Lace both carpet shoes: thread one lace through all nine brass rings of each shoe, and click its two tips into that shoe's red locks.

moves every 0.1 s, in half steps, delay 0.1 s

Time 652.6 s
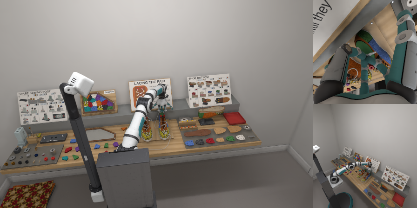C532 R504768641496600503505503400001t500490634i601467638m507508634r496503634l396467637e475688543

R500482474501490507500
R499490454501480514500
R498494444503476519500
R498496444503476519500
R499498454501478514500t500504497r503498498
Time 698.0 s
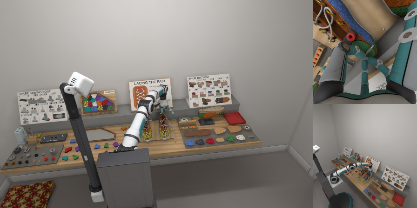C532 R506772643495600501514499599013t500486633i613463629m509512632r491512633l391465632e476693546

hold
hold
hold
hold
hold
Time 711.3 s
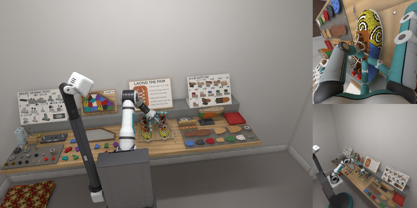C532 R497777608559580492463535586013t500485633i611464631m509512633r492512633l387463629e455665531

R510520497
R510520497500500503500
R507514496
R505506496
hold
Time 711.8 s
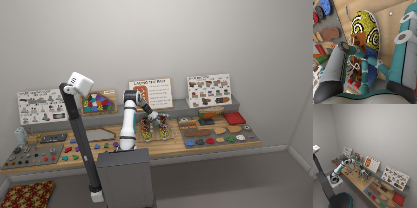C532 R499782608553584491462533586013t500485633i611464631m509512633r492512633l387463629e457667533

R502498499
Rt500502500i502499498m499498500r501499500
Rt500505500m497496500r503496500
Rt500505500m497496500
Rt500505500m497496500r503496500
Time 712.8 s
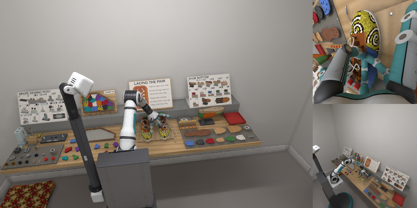C532 R499782608553584491462533586002t500491633i611464631m506506634r493507634l388463629e457667533

Rt500505496i493502506l506502505
Ri493502506l506502505
Rt500504498i493502505l506502505
Ri495502504r504496497l506502504
Rl506502504
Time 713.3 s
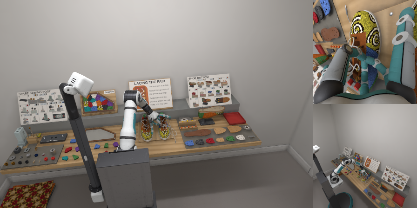C532 R499782608553584491462533586000t500493631i602467638m505505631r494507632l396466637e457667533

Ri496501502l506502504
Ri498500501r504495496l506502504
R495498497501494502500i499500501l507502504
R488498495501488502500i496501502l507502504
R484498493500486500500i497501502l506502503
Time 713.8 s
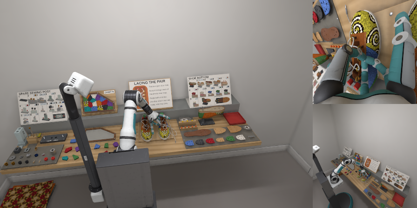C532 R498782608553585493459533585000t500493632i599468640m505505631r494507633l406469643e456666531

R484498493500486500500
R486494493500488500500i498501501
R489486493501490502500
R489468496504500505500
R492452499509514511500i498501501m497497497r503495496
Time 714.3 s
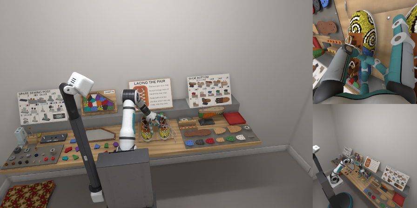C532 R494780607553585499450532581000t500493632i594469643m505505631r494507633l410471645e455662527

R490432503517532520500
R489418506524546529500
R491406508533560530500
R495400507539572525500t500503498i498500501
R498400504542580520500
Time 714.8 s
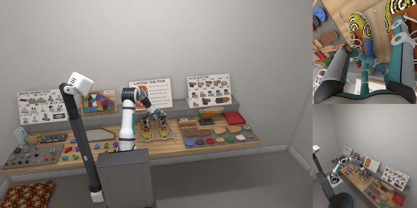C532 R491760608535594502483504598000t500493632i593470644m505505631r494507633l410471645e457653516

R504400505545584517500
R505400506547586516500
R505402506550586516500
R504404505551584515500
R503408503551582512500
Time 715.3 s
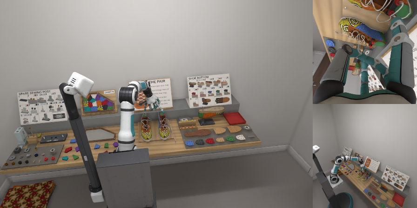C532 R491733611528594520558467574000t500493632i591470645m505505631r494507633l410471645e456645500

R500416503552576509500
R500422503552570506500
R501428502552564506500
R503434503552560509500
R503438503552556509500
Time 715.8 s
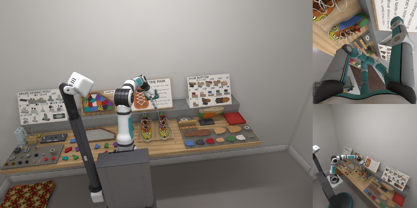C532 R492713613540583539588454509000t500493632i591470645m505505631r494507633l410471645e453641489

R501442502549552509500
R500450500542544510500
R503462500532532507500
R503474500522520505500
hold
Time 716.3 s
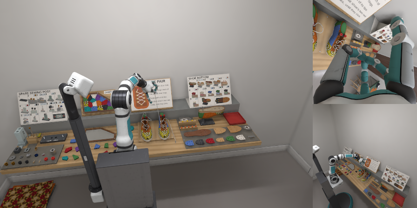C532 R492699614553568550583470453000t500493632i591470645m505505631r494507633l410471645e451640482

R502496499503502500500
hold
hold
Rm497497496r502495496
R502502499500502503500
R501512502500504510500
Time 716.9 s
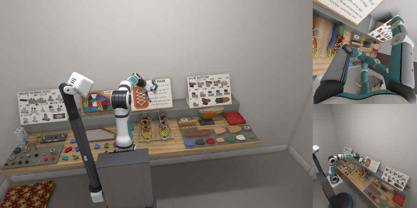C532 R492698614554567551582472450000t500493632i591470645m504504630r493507632l410471645e451640482

R499524506498506520500t500504498m497499499r504496497
R499540511497510531500
R500554516493518542500
R499570521488526551500
R498582525484532560500
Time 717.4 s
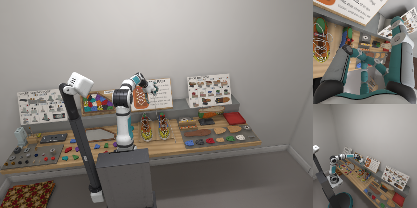C532 R491707616542579545582488443000t500493633i591470645m505504631r493507633l410471645e453641489

R500590528481536562500
R504594533480530561500
R511598538489508559500
R520594540502484556500
R528580537519464544500
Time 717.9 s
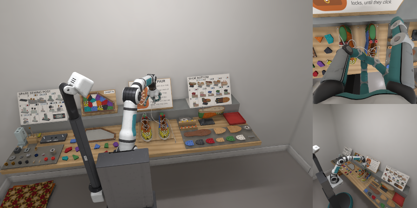C532 R491735626496597525564522426000t500493633i591470645m505504631r493507633l410471645e466655517

R528568534531452534500
R527562532539448528500m497498498r506495496
R527562532543446524500
R530562533542452520500
R530566533536462515500
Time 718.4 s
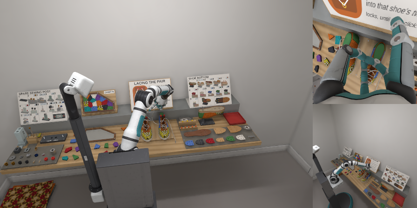C532 R497753636455580539576557470000t500493633i591470645m505504631r493507634l410471645e482670528

R529564528523474509500
R528558521511488504500
R526546512
R522536505
R521528501
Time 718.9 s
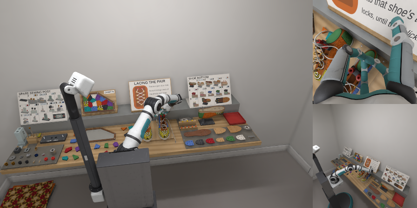C532 R504767643444572542576565491000t500493633i591470645m505504631r493507634l410471645e490685535

R518518500
R513510500t500503498m498499498r503497497
Rt500501500m499500500r501500500
Rt500499500m500501500r500501500
Rm500501500
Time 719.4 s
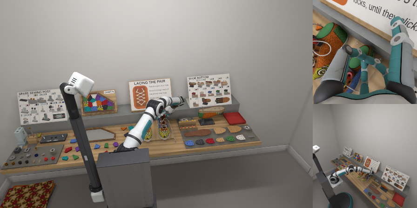C532 R508772643444572542576565490001t500492633i591470645m505505632r493507634l410471645e493690536

Rt500499499m501501499r500500499
Rt500499499r500501499
Rt500495499m503504500r498503499
Rt500494500i511497494m502505501r498504499l489497494
Rt500496500i513496492m502505501r499503499l487496492
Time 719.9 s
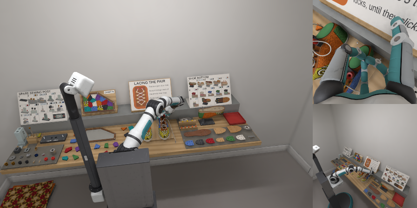C532 R508772643444572542576564490005t500490632i591470645m507506631r492509634l410471645e493690536

Ri511497492l487496492
R502494496i511497491r501500500l488496492
R506486492i511497491r501500500l491497493
R510484490l493498494
Ri506498494
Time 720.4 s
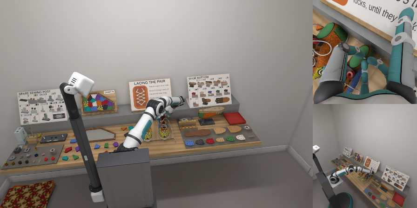C532 R509771643444572542576564490013t500486632i608465633m509511632r491512633l391465633e493689535

R500494497
R499496498i502499498
Ri502499498
hold
Ri503499497
